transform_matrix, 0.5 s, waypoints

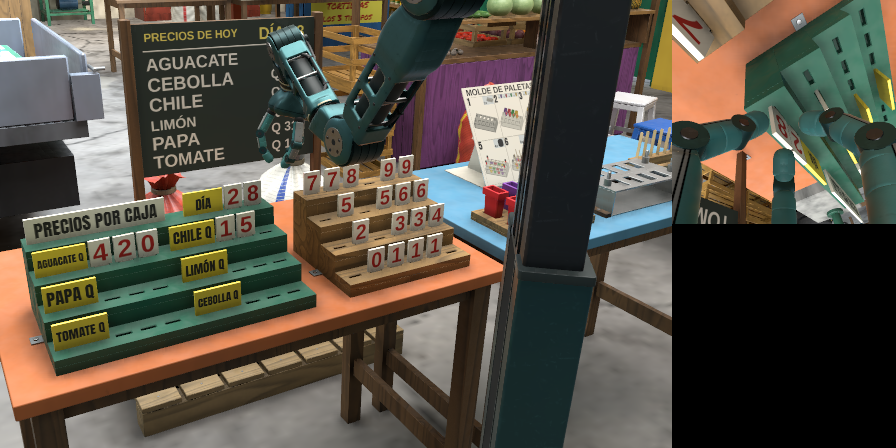R 397 -324 253, 19 19 -97, 34 91 24, 28, tips 0 -22 152, 19 11 152, -20 11 152. Base. Camera 60 1063 709, 14 -91 -39, -99 -16 2
matrix: -0.921 0.342 0.186 0.397 0.375 0.908 0.185 -0.324 -0.105 0.240 -0.965 0.253; gripper: 0.028; thumb: 0.000 -0.022 0.152; index: 0.019 0.011 0.152; middle: -0.020 0.011 0.152
base: 0.000 0.000 0.000

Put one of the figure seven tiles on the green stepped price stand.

matrix: -0.924 0.327 0.197 0.350 0.361 0.917 0.169 -0.401 -0.126 0.227 -0.966 0.242; index: 0.019 0.011 0.153
base: 0.000 0.000 -0.001
